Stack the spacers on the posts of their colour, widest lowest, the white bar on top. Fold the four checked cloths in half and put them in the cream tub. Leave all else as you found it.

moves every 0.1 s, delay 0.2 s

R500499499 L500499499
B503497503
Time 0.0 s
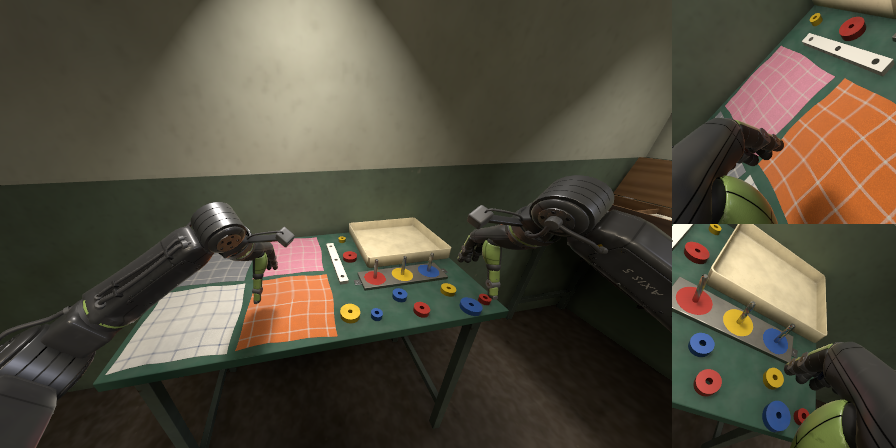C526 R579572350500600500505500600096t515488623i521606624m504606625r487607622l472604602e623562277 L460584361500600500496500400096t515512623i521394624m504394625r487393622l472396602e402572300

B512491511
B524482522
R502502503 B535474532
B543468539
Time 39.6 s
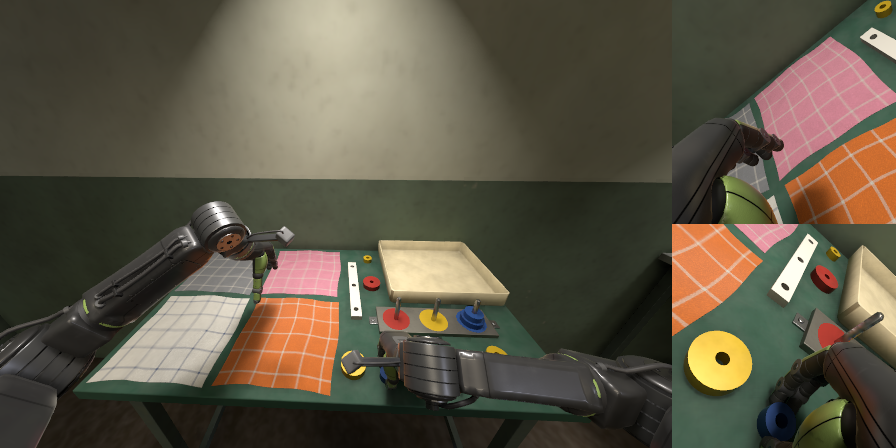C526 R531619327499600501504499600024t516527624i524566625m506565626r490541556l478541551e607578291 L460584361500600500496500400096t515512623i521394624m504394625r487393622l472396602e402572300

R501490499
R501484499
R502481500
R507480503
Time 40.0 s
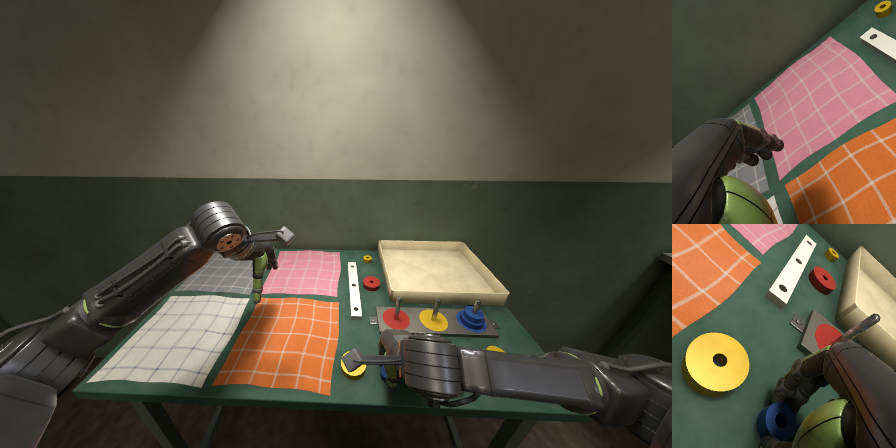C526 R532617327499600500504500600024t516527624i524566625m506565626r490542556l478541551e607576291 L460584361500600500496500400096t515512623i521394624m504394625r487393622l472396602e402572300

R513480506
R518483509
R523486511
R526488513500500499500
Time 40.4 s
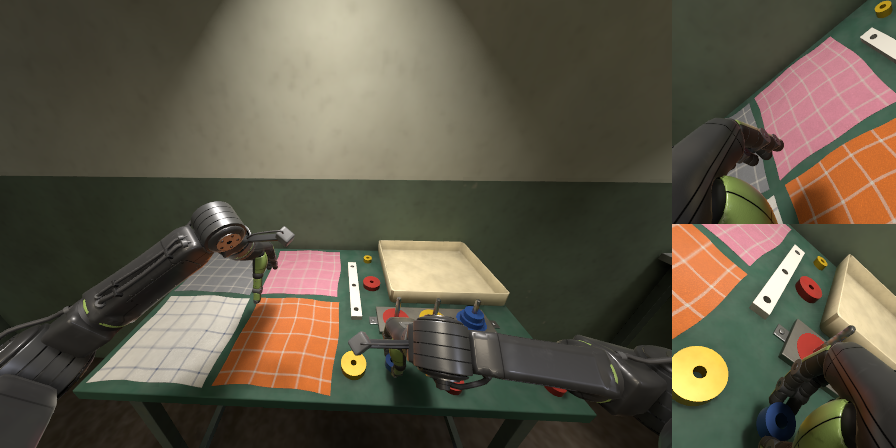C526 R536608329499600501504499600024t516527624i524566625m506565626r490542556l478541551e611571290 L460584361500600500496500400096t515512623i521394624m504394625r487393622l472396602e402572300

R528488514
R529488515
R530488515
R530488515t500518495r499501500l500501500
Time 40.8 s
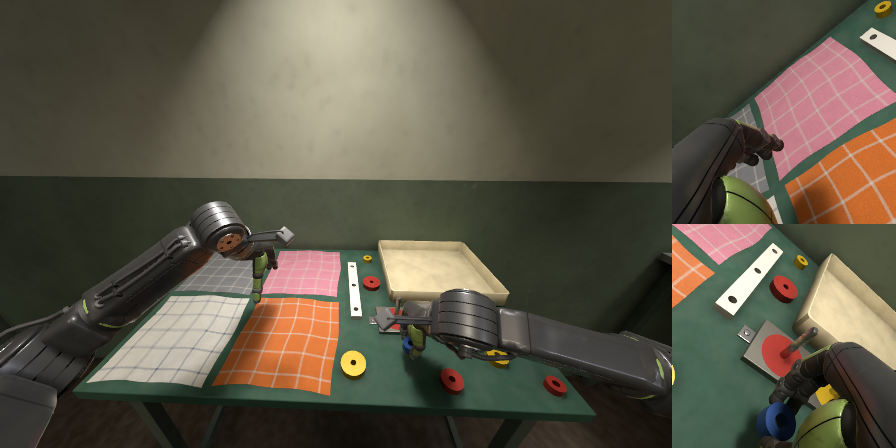C526 R547604334500600500504500600024t516527624i524566625m506565626r490542556l478541551e618567282 L460584361500600500496500400096t515512623i521394624m504394625r487393622l472396602e402572300

R530488516
R531487516
R531487516
R531488516t501520494i499490497m500489496
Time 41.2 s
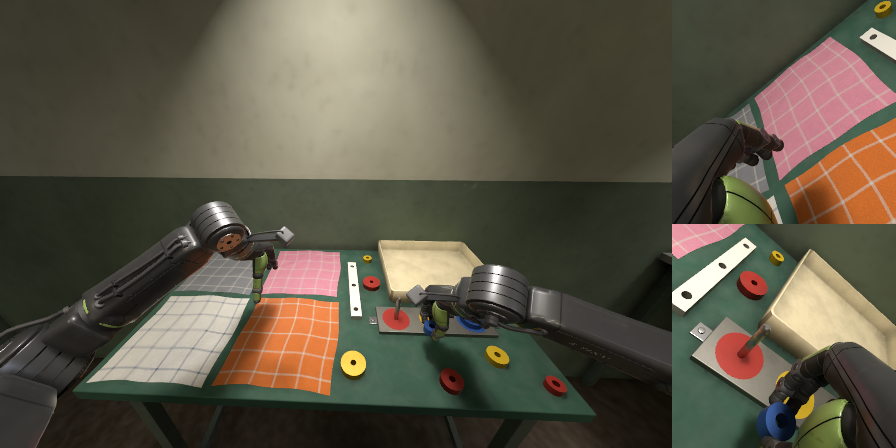C526 R560599342500600500504500600024t515527624i524566625m506565626r490543556l478542551e624564275 L460584361500600500496500400096t515512623i521394624m504394625r487393622l472396602e402572300

R530488515t501521494
R529490515
R529491515
R528494514
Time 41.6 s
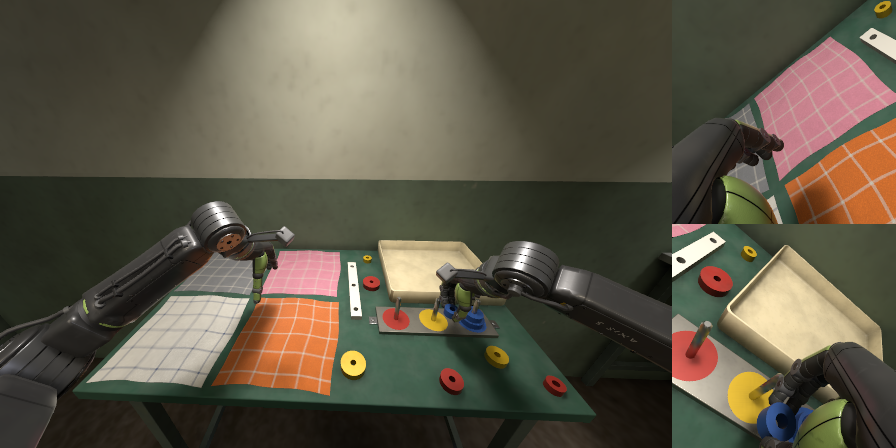C526 R574594348500600500504500600023t515527624i524565625m506565626r490543556l478542551e626562271 L460584361500600500496500400096t515512623i521394624m504394625r487393622l472396602e402572300

R527496513
R525498512
R523498512
R520501510500501499500
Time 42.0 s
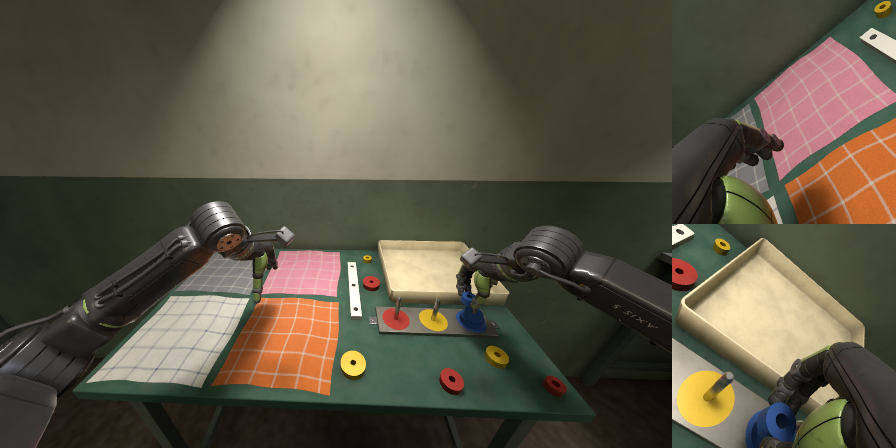C526 R586592355500600500504500600023t515527624i524565625m506565626r490543556l478542551e628562269 L460584361500600500496500400096t515512623i521394624m504394625r487393622l472396602e402572300

R516505508
R510509505
R505510502
R501507500t503521494
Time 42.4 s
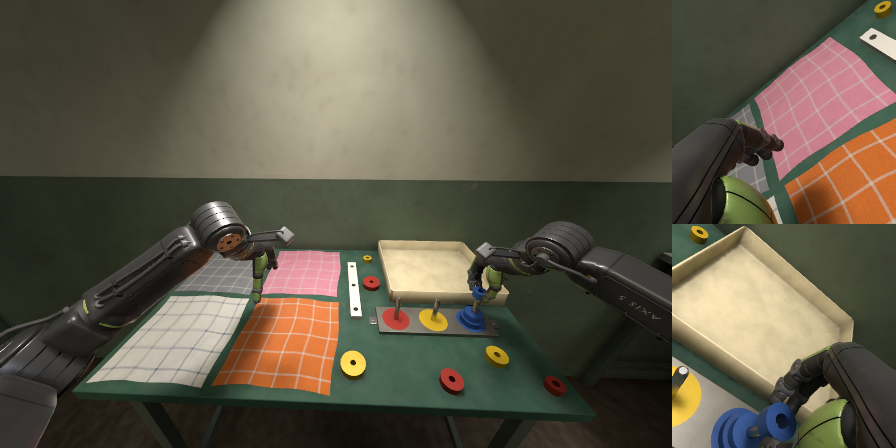C526 R594594359500600500505500600023t515527624i524565625m506565626r490543556l478542551e628562269 L460584361500600500496500400096t515512623i521394624m504394625r487393622l472396602e402572300

hold
hold
hold
hold
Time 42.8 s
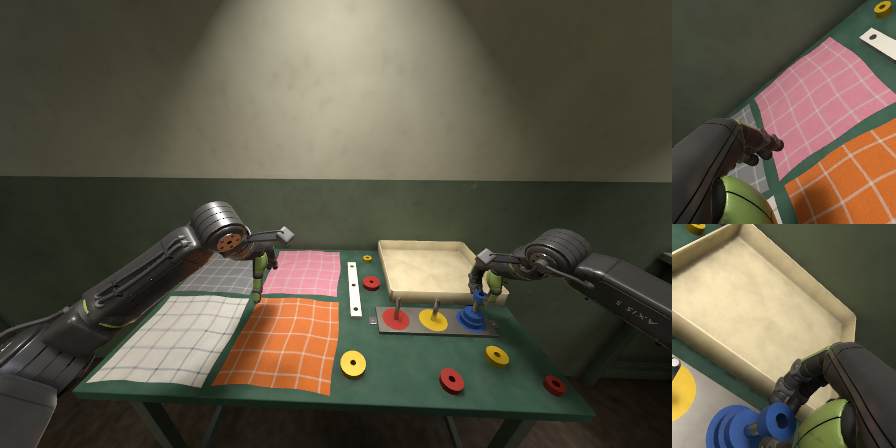C526 R595597360500600500505500600023t516527624i524565625m506565626r490543556l478542551e628563268 L460584361500600500496500400096t515512623i521394624m504394625r487393622l472396602e402572300

hold
hold
R498498499
hold
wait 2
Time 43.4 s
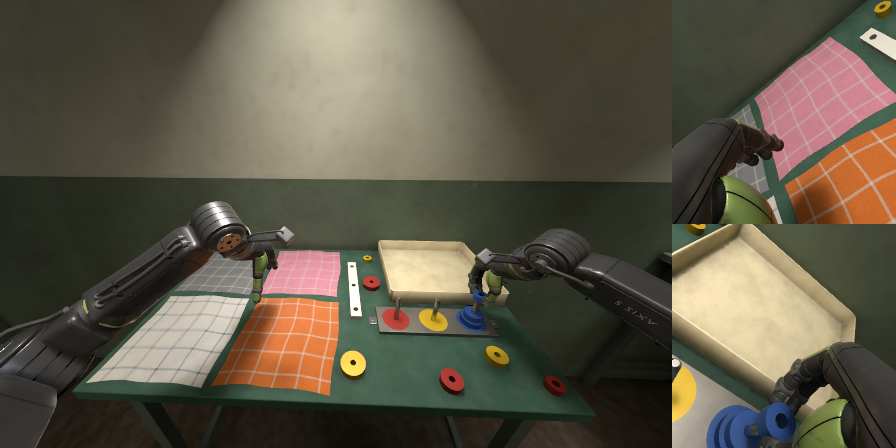C526 R595596360501600500505500600023t516527624i524565625m506565626r490543556l478542551e628563268 L460584361500600500496500400096t515512623i521394624m504394625r487393622l472396602e402572300

hold
R499500500500499501500
R499502500
R499504499
R500504499
R500504499
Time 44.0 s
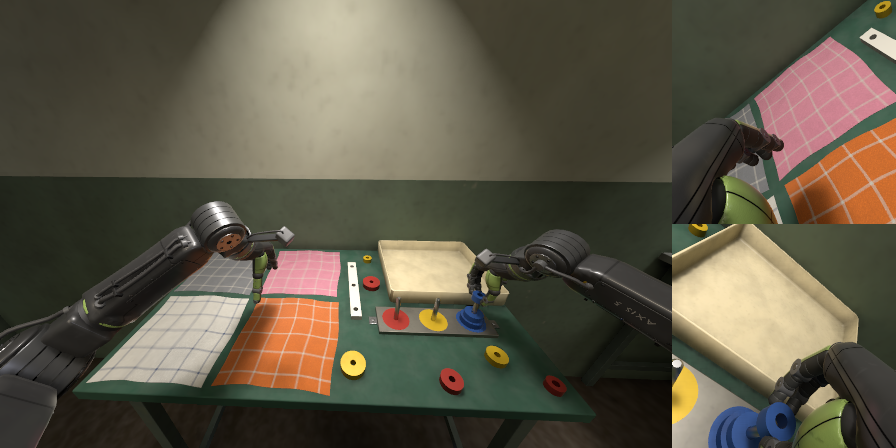C526 R595598360500600500504500600023t516527624i524565625m506565626r490543556l478542551e628563268 L460584361500600500496500400096t515512623i521394624m504394625r487393622l472396602e402572300

R499505499
R499505499
R499504499
R499504499
